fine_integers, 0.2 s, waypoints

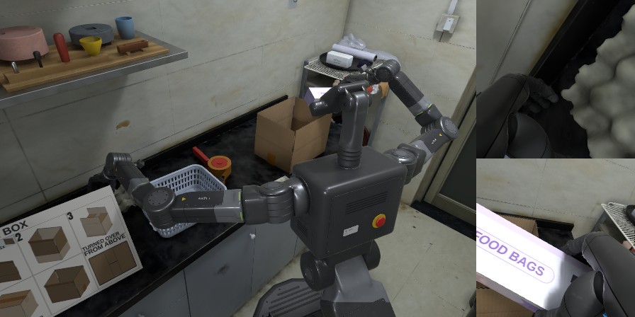R 519 -350 327, 18 32 -93, 98 -8 16, 69, tips 14 8 125, 20 92 127, 4 91 126, -12 90 122, -28 103 103. L 545 702 58, -21 29 -93, -91 -42 7, 76, tips 15 -1 124, 21 -93 126, 4 -93 125, -13 -92 122, -27 -92 108. Base. Camera -492 574 934, 74 -31 -60, -38 -92 2
51932,-35021,32746,-21607,-20561,-5419,6853,1428,786,12469,2033,9228,12724,388,9051,12573,-1247,9028,12187,-2814,10324,10287,54508,70236,5758,-24843,16123,5144,7644,1497,-120,12409,2096,-9262,12559,378,-9267,12516,-1268,-9242,12159,-2701,-9228,10806,0,0,0

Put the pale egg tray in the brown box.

51922,-35006,32740,-21606,-20560,-5424,5399,1459,3488,12165,1995,8667,12754,415,7329,12360,-1224,8563,12209,-2813,10346,10316,54118,71252,3967,-24824,16110,5142,7689,1495,-60,12487,2109,-9237,12559,369,-9318,12568,-1220,-9251,12159,-2743,-9391,10726,-5,6,0
